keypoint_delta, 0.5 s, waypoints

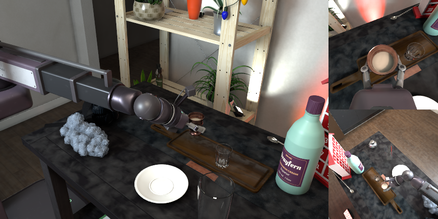R 103 526 778, 76 54 35, 41 1 -91, 42. Camera 1552, 0 52 86, 100 0 0

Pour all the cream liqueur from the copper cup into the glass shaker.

R502442500501504490493504508
